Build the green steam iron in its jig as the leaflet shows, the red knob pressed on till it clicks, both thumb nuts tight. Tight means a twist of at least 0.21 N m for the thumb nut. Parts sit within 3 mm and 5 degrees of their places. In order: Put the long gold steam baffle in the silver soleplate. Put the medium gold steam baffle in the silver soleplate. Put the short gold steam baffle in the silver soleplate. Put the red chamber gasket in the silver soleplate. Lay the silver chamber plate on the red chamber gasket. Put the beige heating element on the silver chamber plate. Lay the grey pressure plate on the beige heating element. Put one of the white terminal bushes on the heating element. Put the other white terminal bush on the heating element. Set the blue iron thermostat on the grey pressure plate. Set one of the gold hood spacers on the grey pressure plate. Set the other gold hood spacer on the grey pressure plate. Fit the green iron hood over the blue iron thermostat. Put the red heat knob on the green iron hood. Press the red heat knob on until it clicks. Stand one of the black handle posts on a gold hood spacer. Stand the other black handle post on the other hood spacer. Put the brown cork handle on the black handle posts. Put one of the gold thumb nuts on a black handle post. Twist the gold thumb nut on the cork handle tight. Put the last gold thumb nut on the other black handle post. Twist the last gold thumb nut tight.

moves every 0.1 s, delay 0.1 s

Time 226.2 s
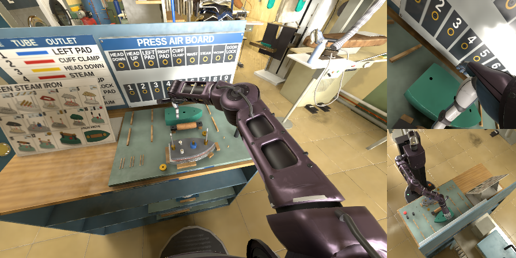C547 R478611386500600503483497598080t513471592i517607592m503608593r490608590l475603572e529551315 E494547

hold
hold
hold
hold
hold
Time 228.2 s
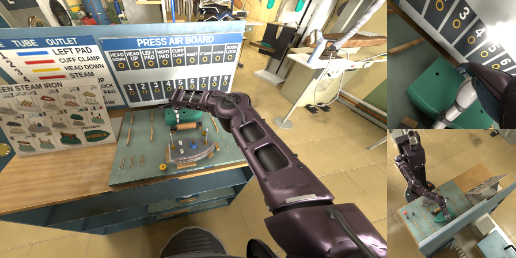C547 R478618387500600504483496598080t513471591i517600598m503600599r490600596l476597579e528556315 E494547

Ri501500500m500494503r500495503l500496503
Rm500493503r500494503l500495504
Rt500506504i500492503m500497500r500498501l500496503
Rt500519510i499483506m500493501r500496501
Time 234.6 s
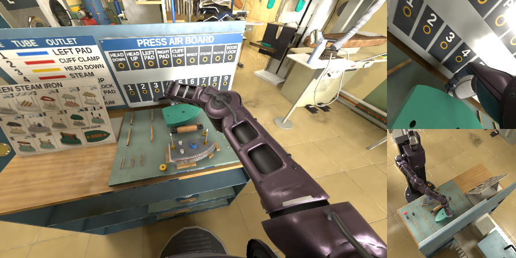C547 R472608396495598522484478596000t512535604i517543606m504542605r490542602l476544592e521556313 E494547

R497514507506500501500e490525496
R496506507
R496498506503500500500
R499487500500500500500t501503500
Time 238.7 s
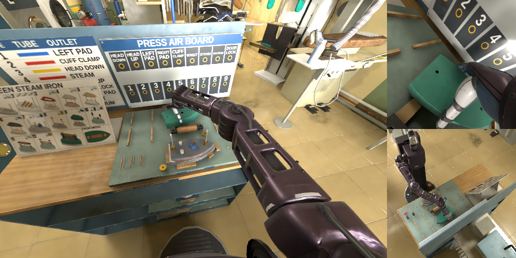C547 R477619383502600494459507591080t503483599i518606593m504606595r490606591l475602573e530564315 E494547

hold
hold
Rt499511504i500497502r500499501
Rt501510504
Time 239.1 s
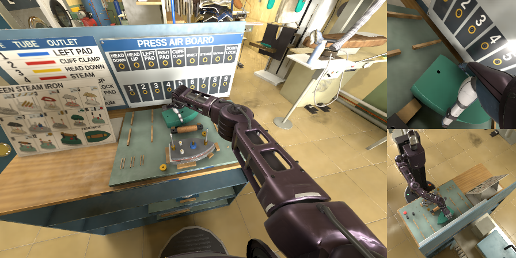C547 R477619383503600494460507591080t499486599i518608592m503608594r489607591l475602573e530564315 E494547

Rm499498501
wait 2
Rt502493498
Rt502495499
Rt503496500
Rt506497500
Rt508497500
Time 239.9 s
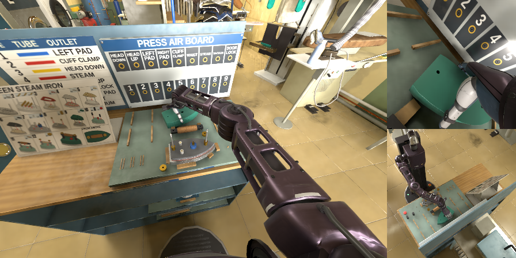C547 R477619383503600494459507591080t502483599i518607593m503606595r490606592l475602573e530564315 E494547

Rt509495499
Rt510497499
Rt505498499
Rt501499499
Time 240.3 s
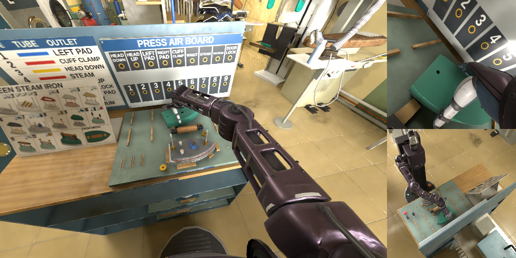C547 R477619383502600494459507591080t513478598i518607593m503606595r490606592l475602573e530564315 E494547

Rt498500500
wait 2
Rt501503502
Rt501511505
Rt500516505
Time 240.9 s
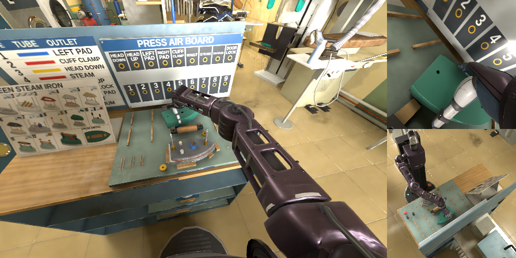C547 R477619383502600494459507591080t513480599i518607593m503606595r490606592l475602573e530564315 E494547

Rt499516504
Rt498515504
Rt500512504i500497502
Rt498512504m500498501r500498501
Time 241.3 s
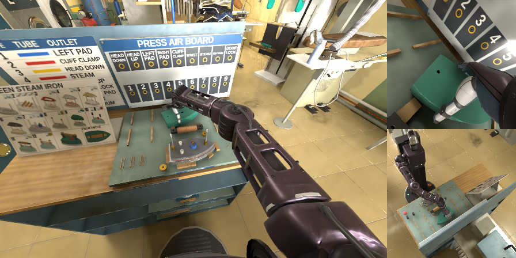C547 R477619383503600494459507591080t512486601i518608592m503607594r489607591l475602573e530564315 E494547

Rt499512504
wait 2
Rt501506503i500498501m500499500r500499500
R499501500t499500500i500500501m500500499r500501500
Rt500498498i500502498m500502498r500502498l499502498
R499499499t499497498i500503497m500503497r500503497l499502497
R499495500m500502499r500501499
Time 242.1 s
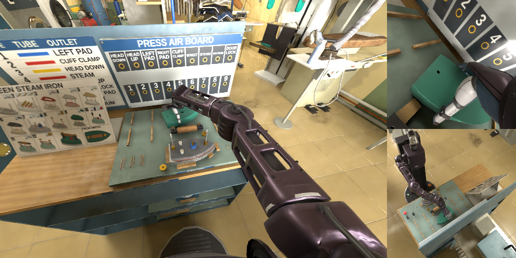C547 R477619383503600494459507591080t513482599i518609591m503608593r489608590l474603572e530564315 E494547

R499490501i500501500
R500484499500499500500t500496497i500499501
R501481496t501493495i500498501l500502498
R504482493501497500500t501492494i500498501m501499500
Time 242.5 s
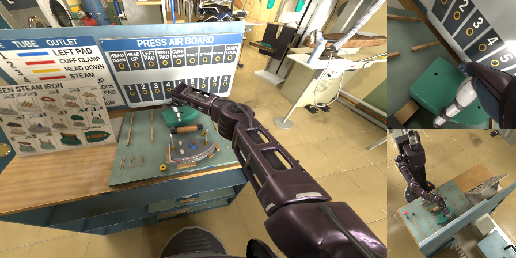C547 R477615383503600494459507591080t512479597i518610590m503610592r489609590l474603573e531561315 E494547

R506485491502496501500t500494496
R505492493t500496497i500499501
R502496496
Rt500498499
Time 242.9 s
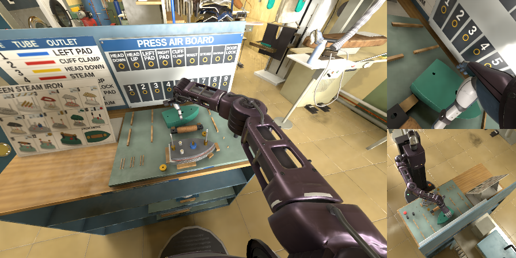C547 R479610381502600496455505589080t512472592i518609591m503609592r489609590l474604571e537559316 E494547

hold
hold
Ri500499501m500499501
Rt500504503i498495504m500484505r500493504l500498502
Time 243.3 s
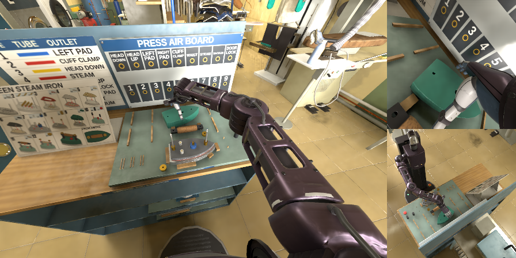C547 R479610381502600495455505589080t512471591i518608592m503609593r489609590l474604571e538559316 E494547

Rt501510508i497488509m500451500r500462508l502482514
Rt502515510i496484510m501439482r501433488l504451515
Rt502514509i497486508m502451466r502439468l507435490
Rr504468461l506451465
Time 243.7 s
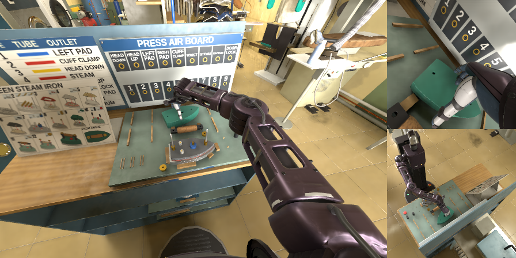C547 R479610381502600495455505589071t514485601i513593602m504544577r490542580l478553585e538559316 E494547

Rt498505502
Rm500498495l501497486
Rt499501500m500499498r500499497l501500495
Rt500505501i500495501
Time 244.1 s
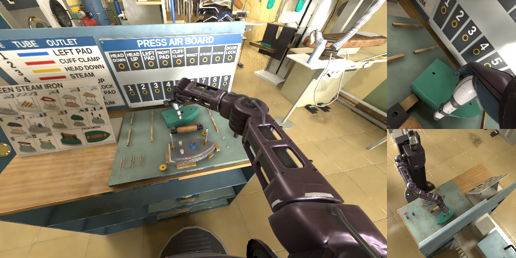C547 R479610381502600495455505589061t513490603i513589604m505537563r492534557l482532552e538559316 E494547

Rt500505501r500500499
Rt500505501i500495501
Rt500511502i500490502m500500499r500500499l500500499
Rt500502501i500497501m500499500
Rm500500501
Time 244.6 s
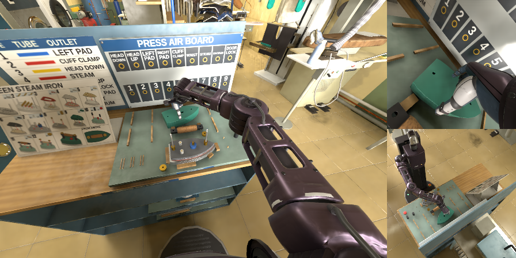C547 R479610381502600495455505589046t513499605i513579606m505537562r492534555l482533550e538559316 E494547

Rt500498499i500503499m500500501
Rt500500499r500500501
hold
Rm500500499
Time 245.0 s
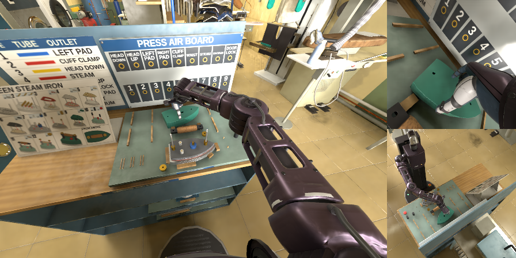C547 R479610381502600495455505589049t513498605i513581605m505536563r492533556l482532550e538559316 E494547

hold
Ri505502500m500495502r500496503l501498503
Ri506518494m500499506r499500508l500501507
Ri506518494m499504510r499503510l499502508
Ri504515493m499505511r499504510l498502509
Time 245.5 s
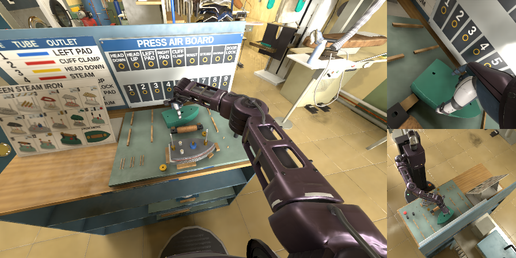C547 R479610381502600495455505589056t513497604i519596601m505535569r491533563l482533556e538559316 E494547

Ri502511493m499506510r499505510l498503508
Ri501510493m500507510r499506510l499505508
Ri501512491m500509510r500507510l500506508
Ri501511490m500510509r500509509l500507508
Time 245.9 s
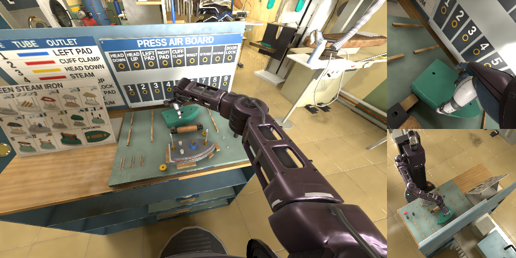C547 R479610381502600495455505589067t513497604i521610592m504544583r490540577l480538567e538559316 E494547

Ri501508492m500511508r500510508l500508507
Rm500512507r499511508l499509507
Rm500513506r499512507l499509506
Rm500514505r499513506l499510505
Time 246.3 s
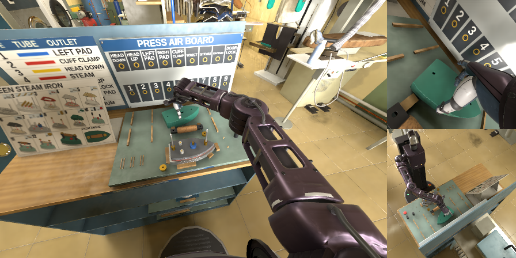C547 R479610381502600495455505589078t513497604i522618584m504559593r490553588l480548576e538559316 E494547

Rm500515504r499514505l499511504
Rm500515503r500514503l498512503
Rm500516501r499515502l498512502
Rm499516500r499515501l498512501
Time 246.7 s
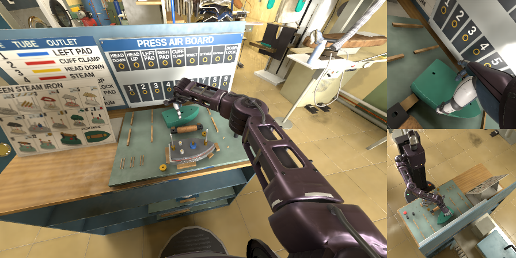C547 R479610381502600495455505589080t513497604i522618584m504579597r489572593l478563581e538559316 E494547

Rm499512500r499516499l497513500
Rm500509501r499513499l498510500
Rm500506501r500510500l498508500
Rm500506501r500507500l499506500
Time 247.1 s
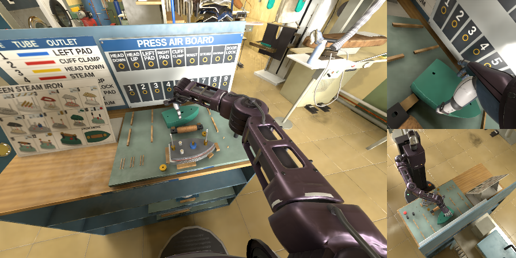C547 R479610381502600495455505589080t513497604i522618584m504593598r488590593l475577582e538559316 E494547

Rm500506501r500506500l499505500
Rm500506500r499506500l499505500
Rm500506500r499505500l499505500
Rm500506500r500505500l499505500
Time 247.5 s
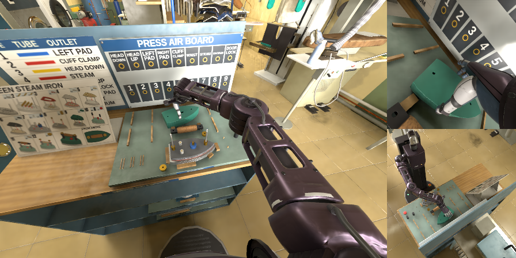C547 R479610381502600495455505589080t513497604i522618584m504601599r487598593l473584582e538559316 E494547

Rm500506500r500505500l499505499
Rm500506499r500505499l499505499
Rm500506499r500505499l499505498
Rm500506498r500505498l499505498
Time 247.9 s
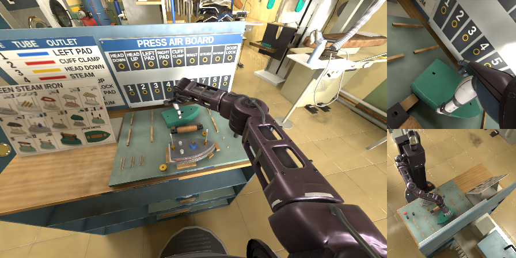C547 R479610381502600495455505589080t513497604i522618584m504610598r487604592l472591580e538559316 E494547

Rm500506498r499505498l499504498
Rm500506498r499505498l499504498
Rm500505498r499504498l499504498
Rm500504498r500504498l499504498
Rr500504498l499504497
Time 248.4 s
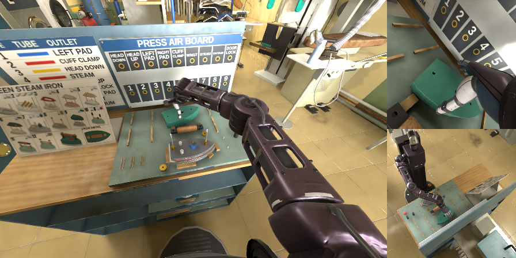C547 R479610381502600495455505589080t513497604i522618584m503619594r486613589l470599576e538559316 E494547

Rr500504498l499503497
Rr500504498
Rr500504497
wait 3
R500506500498498498500
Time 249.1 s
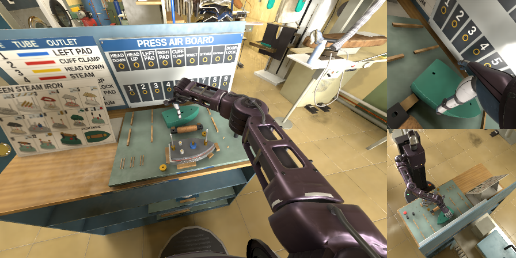C547 R479610381502600495455505589080t513497604i522618584m503620594r486619585l469601574e538559316 E494547

R500513501496496497500
R499516501496496498500
R499515500
R500513499
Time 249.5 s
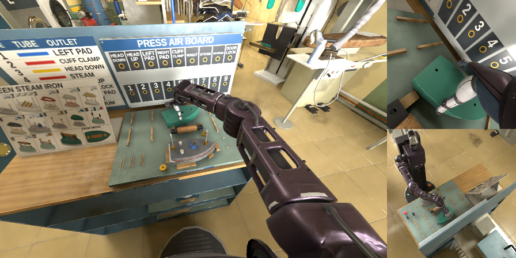C547 R479616382504599491452510587080t513497604i522618584m503620594r486619585l469601574e533562315 E494547

R500512498
hold
hold
R499503500m500498501
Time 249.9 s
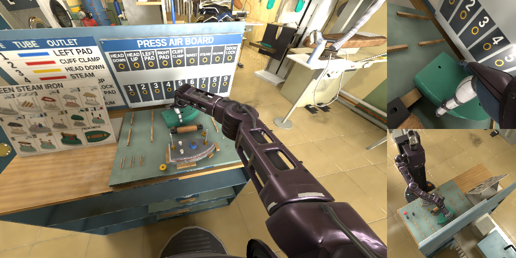C547 R479618382504600491452510587080t513493603i522618584m503621593r486619585l469601574e533564316 E494547

hold
Rm500497502
Ri499497503m501496503r501492507
Ri498497503r502492507
Ri498497503m501496504r502492506
Ri497497503r502492506
Ri497497503m500497503r502492506
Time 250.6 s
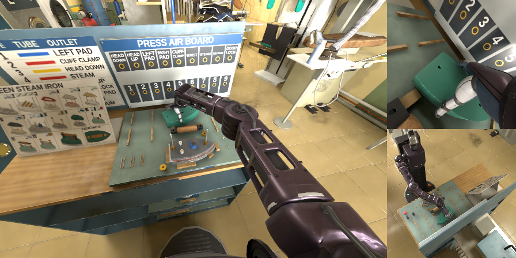C547 R479618382504600492452509587080t513492603i520616586m504619595r487613590l469601574e533564315 E494547

Ri497497503m499498502r503492506
Ri498497503m499499501
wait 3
Rt499500500i501504496m500507494r499507493
Rt499500500i501503497m500508493r498507493
Rt500501500i501503497m500508492r497507493
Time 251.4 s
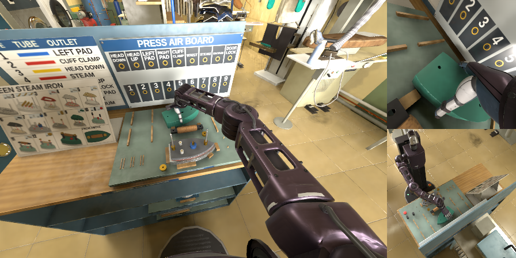C547 R479619382504600492452509587080t512491602i519619584m503625590r487617586l469601574e533564315 E494547

Ri501503496m500503496r499505495
Rm501500500
Rt500501501i500503497m500498502r501501499
hold
Ri500503497
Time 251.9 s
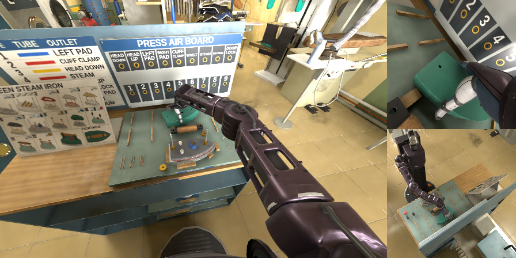C547 R479619382505599491452510587080t512490602i520621581m503627588r486622581l469601574e533564315 E494547

Ri500499501
hold
Ri500501499
hold
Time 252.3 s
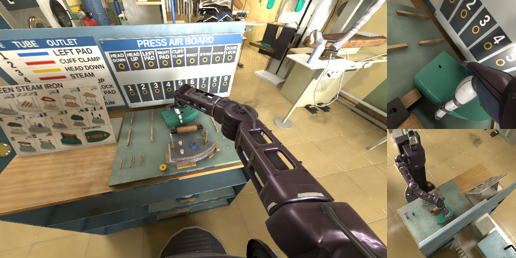C547 R479619382505599491452510587080t512490602i520620582m503626589r486622581l469601574e533564315 E494547

hold
R499492499i500499500
R500485498i500498502
R504482498503502499500i500498502
